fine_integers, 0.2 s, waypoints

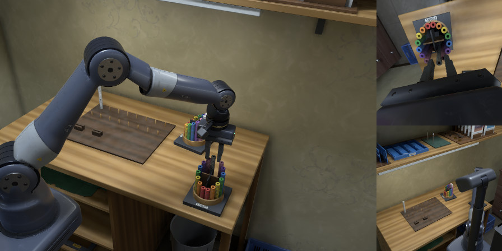R 441 -413 148, 1 0 -100, -7 100 0, 28. Base. Camera -399 -630 831, 78 29 -55, 38 -93 5
44067,-41339,14809,-1172,31327,9,2774,0,0,0

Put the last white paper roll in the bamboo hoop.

44136,-41304,15531,-1174,31323,4,2774,4,17,-2
